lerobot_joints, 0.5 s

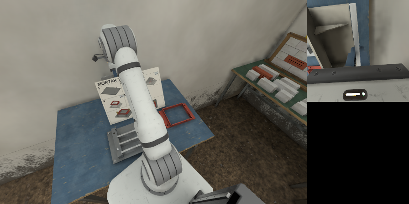R joints 14 42 75 0 63 -86, 686 -151 225, 0 0 -100, 95 -30 0, 10. Torso joints 595. Base. Head -40 50. Camera -16 100 772, 49 -42 -76, -64 -77 0
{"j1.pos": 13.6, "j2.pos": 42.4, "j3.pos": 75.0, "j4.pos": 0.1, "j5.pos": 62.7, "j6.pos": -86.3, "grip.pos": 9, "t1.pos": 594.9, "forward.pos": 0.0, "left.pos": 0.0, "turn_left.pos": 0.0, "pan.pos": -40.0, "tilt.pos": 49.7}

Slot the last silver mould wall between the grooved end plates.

{"j1.pos": 12.9, "j2.pos": 26.9, "j3.pos": 87.3, "j4.pos": 0.2, "j5.pos": 65.8, "j6.pos": -85.6, "grip.pos": 0, "t1.pos": 595.0, "forward.pos": 0.1, "left.pos": 0.0, "turn_left.pos": 0.0, "pan.pos": -39.9, "tilt.pos": 49.7}
